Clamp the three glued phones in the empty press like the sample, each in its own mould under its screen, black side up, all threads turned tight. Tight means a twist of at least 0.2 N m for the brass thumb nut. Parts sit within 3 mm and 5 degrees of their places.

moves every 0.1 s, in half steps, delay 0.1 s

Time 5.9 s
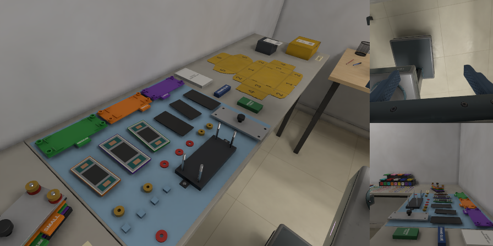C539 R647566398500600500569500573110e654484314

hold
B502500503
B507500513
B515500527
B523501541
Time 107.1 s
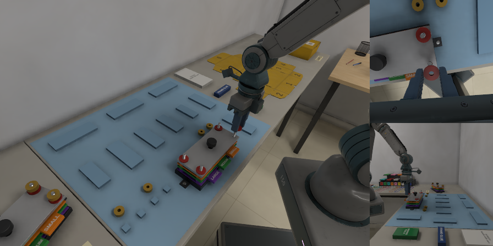C539 R550608383500600500571500571027e594486341

hold
hold
R497512500
R496522498
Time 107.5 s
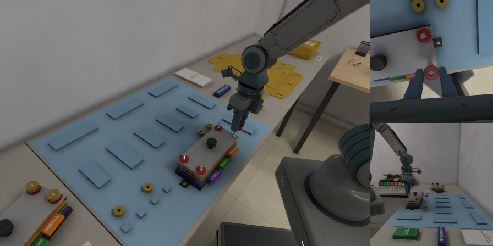C539 R550608383500600500571500571027e594486341

R496530498
R499530498
R500530500
R501528502
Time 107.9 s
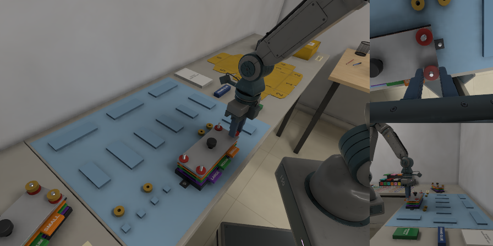C539 R549614383500600500571500570027e588487342

R501518502
hold
hold
R499502498
hold
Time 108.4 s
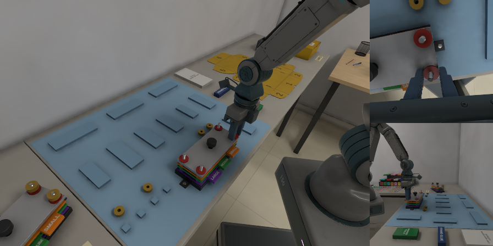C539 R549617383500600500571500570027e584488343

hold
R499500498
hold
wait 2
R500500500498500501511
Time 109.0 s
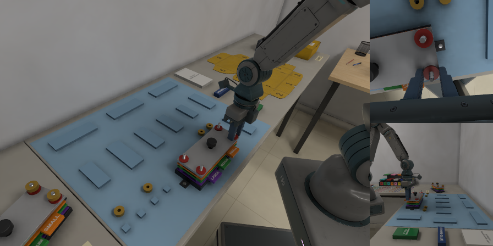C539 R549617383500600500571500570027e584488343

hold
hold
hold
R500488500
R500466500
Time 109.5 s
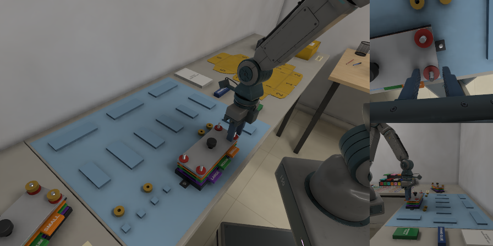C539 R549617383499600499571501571038e585488343

R493452514
R482456534
R466472561
R452492586500502497500
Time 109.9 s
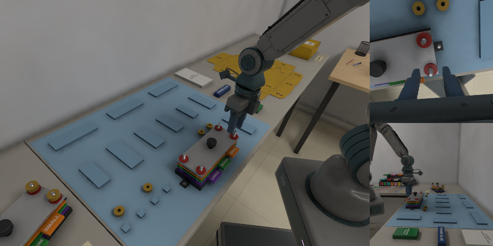C539 R547609387499600499571501571038e588488343

R446510599
R444522604
R455542583501502502500
R475568548
